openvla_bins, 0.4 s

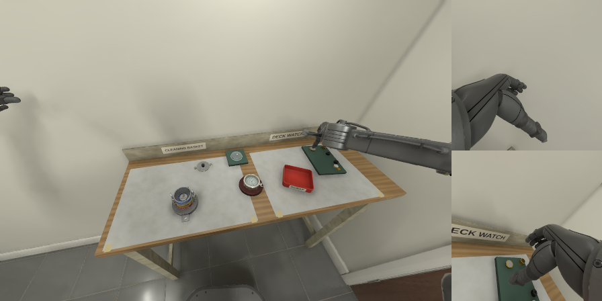R 377 -51 619, 12 41 90, 50 -81 30, 70, tips 13 -2 105, 17 80 105, 4 81 105, -11 81 103, -23 82 89. L -515 -130 357, 55 -40 74, 83 36 -43, 81, tips 13 10 103, 18 -89 104, 3 -90 105, -11 -90 102, -24 -88 86. Base. Camera 520, 0 -72 -69

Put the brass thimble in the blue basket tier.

191 130 166 80 125 151 222 128 128 128 128 128 128 128 128 128 128 128 128 128 128 128 128 128 128 128 128 128 255 128 128 128 128 128 128 128 128 128 128 128 128 128 128 128 128 128 128
